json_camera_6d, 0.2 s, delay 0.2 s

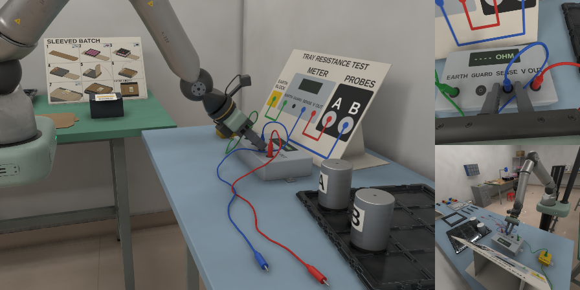R 104 -5 1032, 68 60 42, 29 30 -91, 24. Camera 1192, 0 -95 -32
{"arm": {"position": [0.104, -0.005, 1.032], "rotation": [0.671, -0.741, -0.030, 0.290, 0.300, -0.909], "gripper": 0.024}}

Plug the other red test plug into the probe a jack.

{"arm": {"position": [0.101, -0.008, 1.027], "rotation": [0.671, -0.741, -0.030, 0.290, 0.300, -0.909], "gripper": 0.024}}
